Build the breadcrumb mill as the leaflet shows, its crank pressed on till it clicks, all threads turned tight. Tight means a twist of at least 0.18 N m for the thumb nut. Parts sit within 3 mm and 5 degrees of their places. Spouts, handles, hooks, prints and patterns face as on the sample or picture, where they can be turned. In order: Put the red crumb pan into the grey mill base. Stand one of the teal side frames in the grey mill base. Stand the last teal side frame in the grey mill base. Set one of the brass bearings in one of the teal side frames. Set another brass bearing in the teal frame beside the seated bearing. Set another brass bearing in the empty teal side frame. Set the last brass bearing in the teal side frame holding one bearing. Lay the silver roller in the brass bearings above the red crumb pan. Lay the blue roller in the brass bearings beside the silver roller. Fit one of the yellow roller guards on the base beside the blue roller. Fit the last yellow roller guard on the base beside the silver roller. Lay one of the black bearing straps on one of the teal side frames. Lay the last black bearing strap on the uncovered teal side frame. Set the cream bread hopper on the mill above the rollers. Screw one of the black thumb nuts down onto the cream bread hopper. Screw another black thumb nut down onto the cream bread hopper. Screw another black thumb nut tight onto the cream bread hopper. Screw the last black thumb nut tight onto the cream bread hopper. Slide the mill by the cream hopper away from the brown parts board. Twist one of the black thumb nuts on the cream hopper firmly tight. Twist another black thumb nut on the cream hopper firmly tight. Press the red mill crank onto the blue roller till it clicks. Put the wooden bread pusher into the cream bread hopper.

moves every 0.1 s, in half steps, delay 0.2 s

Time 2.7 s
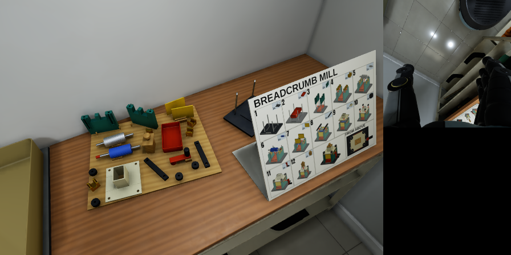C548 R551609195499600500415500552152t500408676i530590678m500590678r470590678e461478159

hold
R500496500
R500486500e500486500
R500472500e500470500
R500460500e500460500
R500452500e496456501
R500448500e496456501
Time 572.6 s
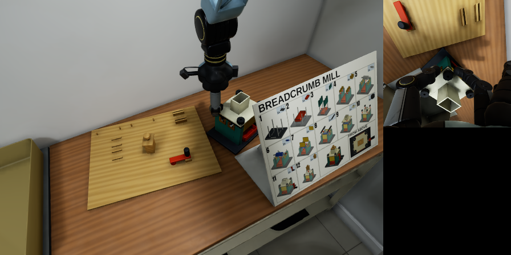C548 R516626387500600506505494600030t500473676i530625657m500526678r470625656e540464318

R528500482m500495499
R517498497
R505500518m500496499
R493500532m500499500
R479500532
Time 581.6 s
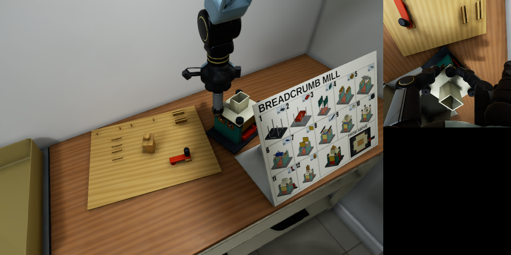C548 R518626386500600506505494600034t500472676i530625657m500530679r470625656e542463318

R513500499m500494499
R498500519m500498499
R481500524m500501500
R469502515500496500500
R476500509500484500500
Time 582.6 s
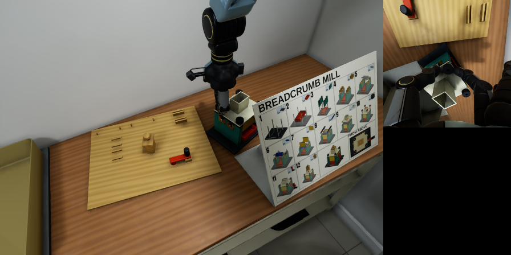C548 R519626388499600505487495599030t500472676i530625657m500526678r470625656e545464321

R500500500500464500500
R502498501500464500500
R500500500500464500500
R500500500500466500500
R500500500500464500500
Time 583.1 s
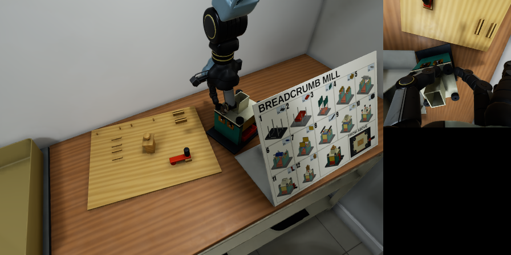C548 R519626388498600505451495587030t500472676i530625657m500526678r470625656e552463324

R500500500500466500500
R502500501499480502500
hold
R500498500500500500500
hold
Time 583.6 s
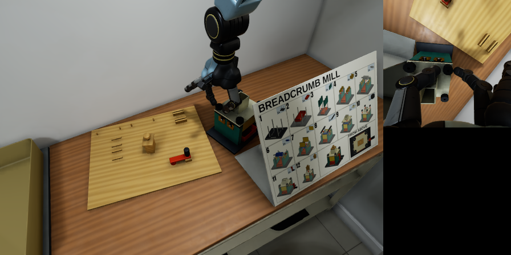C548 R519626388496600504430495572030t500472676i530625657m500526678r470625656e556463327

hold
R500500500500486500500
R500500500500472500500
R500500500500478500500
hold
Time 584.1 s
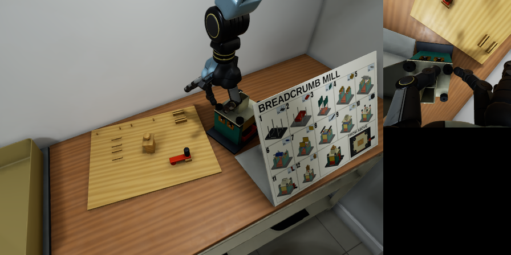C548 R519626388496600503425495566030t500472676i530625657m500526678r470625656e558463327

hold
hold
Rt500501500m500498500
R498500499t500504500m500495500
R497500501
R497500501t500504500m500495500
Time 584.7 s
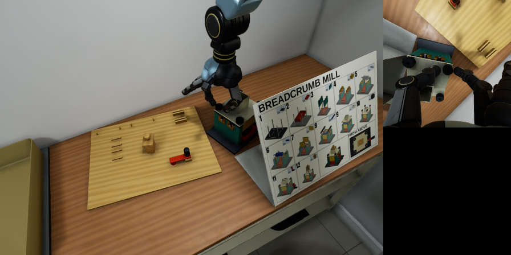C548 R519626388496600503421495561029t500473676i530625657m500525678r470625656e559464328

Rt500504500m500501500
Rt500504499i500499501m500493498r500499501
Rt500514495i500494505m500477490r500495504
Rt500523490i500493506m500462481r500493506
R500500500500502500500t500526488i500493506m500459478r500492506
R500500500500516500500t500527488i500492506r500492506
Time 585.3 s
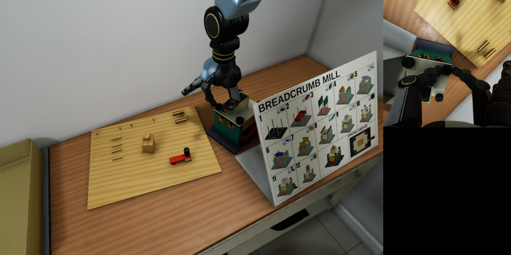C548 R519626389496600503421495561020t500477675i530622659m500520677r470622659e558464328

R500498500500530500500i500492506r500492506
R500498500500534500500t500526488i500492506r500492505
R500498500500534500500i500492505r500492505
R500498500500536500500i500492505r500492505
R500498500502536501500i500492505r500492504
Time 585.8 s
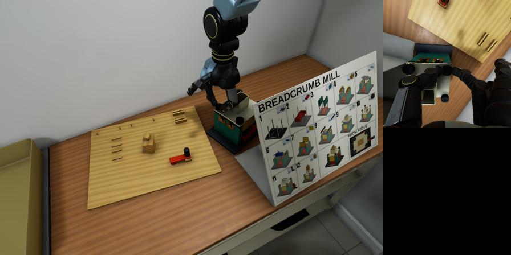C548 R519626389497600504436495576018t500478675i530611668m500519677r470610667e555464326

R500498500502534501500i500492505r500493504
R500498500500534500500i500493504r500493504
R500498500500536500500
R500498500500536500500i500498500r500495503
R501498498500536500500i500499500r500495502
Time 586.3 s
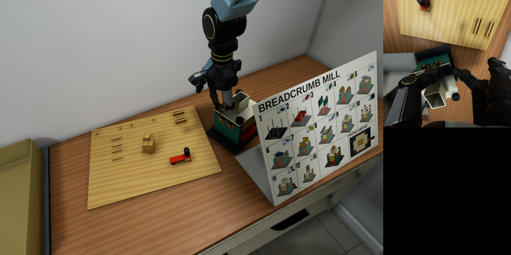C548 R519626389498600505464495593018t500478675i530599675m500519677r470600673e550464323

R501498498500534500500i500498500
R501498498500534500500i500497501
R501498498500536500500
R501498498500536500500
R501498498500534500500
